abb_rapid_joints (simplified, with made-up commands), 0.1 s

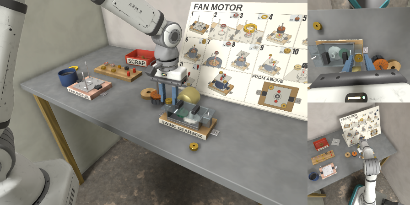R joints 63 24 105 0 51 -25, 286 -453 77, -1 0 -100, 62 79 0, 34. Torso joints 498. Base. Camera -285 -359 461, 82 -6 -56, -12 -99 -8
MoveAbsJ [63.4,24.1,105.4,-0.4,50.7,-24.9], v10, fine, tool0;
g_MoveTo 33.9;
Set_torso [497.6];
Set_base [0.0,0.0,0.0];

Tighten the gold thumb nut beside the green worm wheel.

MoveAbsJ [63.4,23.9,105.7,-0.5,50.5,-29.1], v20, fine, tool0;
g_MoveTo 14.8;
